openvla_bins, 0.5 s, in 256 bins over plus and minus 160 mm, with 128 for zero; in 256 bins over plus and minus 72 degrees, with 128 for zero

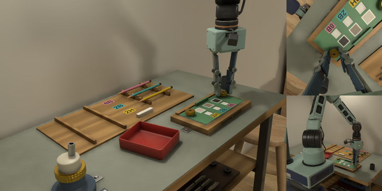R 247 -24 909, 6 92 38, -97 14 -19, 26. Base. Camera 396, -6 -92 -39

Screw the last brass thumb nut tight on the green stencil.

128 128 128 127 118 123 75 128 128 128
